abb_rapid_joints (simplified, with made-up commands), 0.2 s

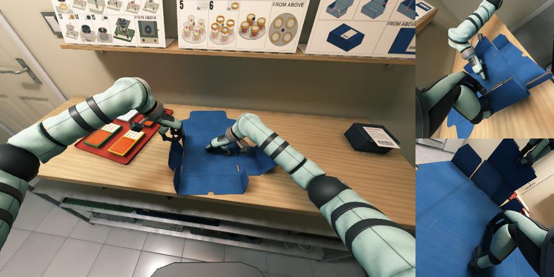R joints 55 26 -36 76 96 -85 -15, 544 -44 1, 1 0 -100, 19 98 0, 28, tips 13 11 90, 13 67 91, 5 36 62. L joints 71 52 -49 96 116 -89 5, 510 119 126, -3 13 -99, -26 96 13, 0, tips 14 -29 91, 16 -43 93, 6 -38 53. Torso joints 245. Base. Head 0 39. Camera 142 1 512, 70 -1 -72, -1 -100 0
T_ROB_R: MoveAbsJ [55.4,26.2,-35.8,76.3,96.1,-85.5,-15.0], v10, fine, tool0;
T_ROB_R: g_MoveTo 28.2;
T_ROB_R: Set_thumb [12.9,11.1,90.4];
T_ROB_R: Set_index [13.0,67.4,91.1];
T_ROB_R: Set_middle [5.5,36.4,62.5];
T_ROB_L: MoveAbsJ [70.6,51.7,-49.0,95.9,116.2,-89.0,5.4], v10, fine, tool0;
T_ROB_L: g_MoveTo 0.0;
T_ROB_L: Set_thumb [14.2,-28.6,91.0];
T_ROB_L: Set_index [16.4,-42.7,92.6];
T_ROB_L: Set_middle [5.8,-37.7,53.1];
Set_torso [244.8];
Set_base [0.0,0.0,0.0];
Set_head [-0.4,38.5];

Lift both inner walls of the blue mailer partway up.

T_ROB_R: MoveAbsJ [54.8,25.8,-35.7,75.5,95.9,-84.9,-16.2], v20, fine, tool0;
T_ROB_R: g_MoveTo 28.7;
T_ROB_R: Set_thumb [13.7,10.4,91.3];
T_ROB_R: Set_index [12.3,67.1,91.8];
T_ROB_R: Set_middle [5.5,36.3,62.5];
T_ROB_L: MoveAbsJ [69.0,55.8,-48.2,104.4,111.3,-84.3,15.5], v200, fine, tool0;
T_ROB_L: g_MoveTo 0.8;
T_ROB_L: Set_thumb [14.2,-26.3,91.0];
T_ROB_L: Set_index [16.0,-44.6,92.5];
T_ROB_L: Set_middle [5.8,-37.6,53.1];
Set_head [-0.4,38.6];
